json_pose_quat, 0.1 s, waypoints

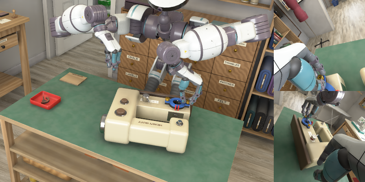R 687 -70 204, 0 0 -100, 46 89 0, 5, tips 22 40 153, 24 77 155, 9 54 93. L 677 324 140, -2 2 -100, 51 -86 -3, 12, tips 21 -38 153, 34 -68 155, 9 -72 155. Base. Camera 1873 537 874, -80 -31 -52, -41 91 8
{"right": {"position": [0.687, -0.070, 0.204], "rotation": [0.003, 0.239, 0.971, -0.002], "gripper": 0.005, "thumb": [0.022, 0.040, 0.153], "index": [0.024, 0.077, 0.155], "middle": [0.009, 0.054, 0.093]}, "left": {"position": [0.677, 0.324, 0.140], "rotation": [0.011, -0.964, -0.264, 0.007], "gripper": 0.012, "thumb": [0.021, -0.038, 0.153], "index": [0.034, -0.068, 0.155], "middle": [0.009, -0.072, 0.155]}, "base": [0.000, 0.000, 0.000]}

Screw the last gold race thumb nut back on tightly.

{"right": {"rotation": [0.000, 0.237, 0.971, -0.001], "middle": [0.009, 0.054, 0.092]}, "left": {"rotation": [0.011, -0.995, -0.101, 0.001], "gripper": 0.000, "thumb": [0.022, -0.052, 0.149], "index": [0.032, -0.063, 0.152], "middle": [0.009, -0.065, 0.152]}}
